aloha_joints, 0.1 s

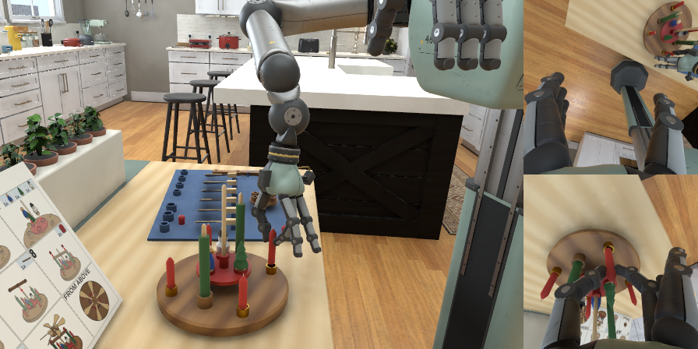R joints 83 22 -109 108 -60 -21 50, 453 -13 106, 15 18 -97, -53 84 8, 7, tips 0 -13 144, 23 87 141, 0 11 146, -23 79 144. L joints 162 46 -139 121 -79 43 -122, 418 301 478, 0 0 -100, 0 -100 0, 126, tips 0 76 145, 23 -74 147, 0 -74 147, -23 -74 147. Torso joints 820. Base. Camera 683 680 493, -26 -90 -34, -96 27 3
[2.824, 0.810, -2.418, 2.105, -1.376, 0.742, -2.130, 1.00, 0.000, 0.076, 0.145, 0.023, -0.074, 0.147, 0.000, -0.074, 0.147, -0.023, -0.074, 0.147, 1.443, 0.381, -1.900, 1.888, -1.039, -0.360, 0.874, 0.06, 0.000, -0.013, 0.144, 0.023, 0.087, 0.141, 0.000, 0.011, 0.146, -0.023, 0.079, 0.144, 0.820, 0.000, 0.000, 0.000]

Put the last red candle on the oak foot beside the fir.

[2.824, 0.810, -2.418, 2.105, -1.376, 0.742, -2.130, 1.00, 0.000, 0.076, 0.145, 0.023, -0.074, 0.147, 0.000, -0.074, 0.147, -0.023, -0.074, 0.147, 1.439, 0.382, -1.903, 1.889, -1.032, -0.372, 0.871, 0.00, 0.000, 0.008, 0.133, 0.023, 0.089, 0.141, 0.000, -0.021, 0.125, -0.023, 0.079, 0.144, 0.820, 0.000, 0.000, 0.000]
